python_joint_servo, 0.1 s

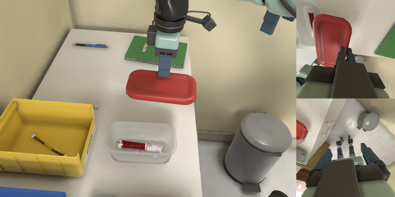R joints -44 16 -16 87 -18 81 31, 341 -61 257, 0 0 -100, 0 -100 0, 94. L joints -22 37 -23 65 -7 73 46, 479 171 136, 0 0 -100, 66 -75 0, 11. Torso joints 284. Camera 144 543 532, 51 -49 -71, -66 -75 4
right.servo_j([-0.771, 0.275, -0.275, 1.512, -0.306, 1.412, 0.534])
right.gripper.move(0.094)
left.servo_j([-0.383, 0.654, -0.404, 1.134, -0.120, 1.274, 0.795])
left.gripper.move(0.011)
torso.move(0.284)

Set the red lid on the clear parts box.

left.servo_j([-0.380, 0.645, -0.426, 1.141, -0.108, 1.267, 0.867])
left.gripper.move(0.007)
